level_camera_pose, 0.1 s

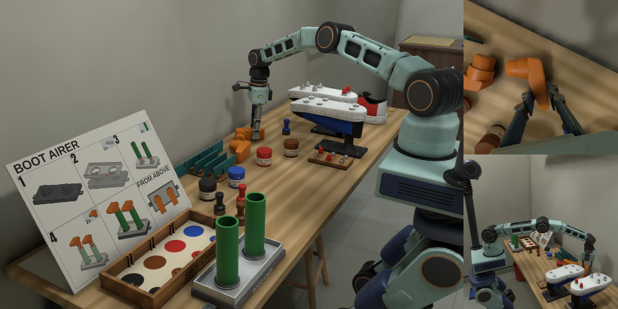R 88 630 1633, -5 100 0, -14 0 99, 29. Base. Camera 663, 0 41 91, 100 0 0
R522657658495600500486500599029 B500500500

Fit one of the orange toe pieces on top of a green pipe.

R522649658495600500486500599014
